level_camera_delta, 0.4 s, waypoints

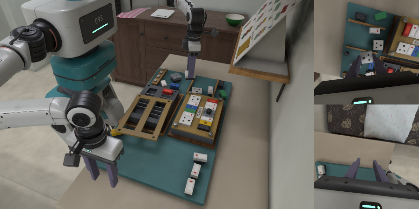R -149 558 346, 1 100 0, -93 1 37, 50. L 154 551 898, 0 100 1, 0 1 -100, 44. Base. Camera 658, 0 64 77, 100 0 0

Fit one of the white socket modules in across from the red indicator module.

R499500500501499501500 L430490470500583500490 B500500500
